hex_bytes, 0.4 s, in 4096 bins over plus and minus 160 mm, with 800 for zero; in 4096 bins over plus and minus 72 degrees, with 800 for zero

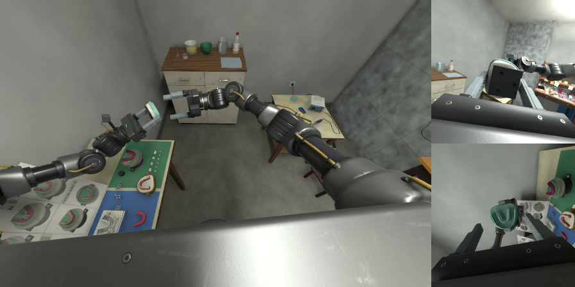R -185 401 449, -97 0 -26, 0 100 0, 92. L -246 406 422, 79 -25 56, 58 0 -82, 66. Base. Camera 725, 0 83 56, 100 0 0

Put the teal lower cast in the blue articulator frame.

7E17FCA367E27F27FB29E8048078058008008007CF800800800
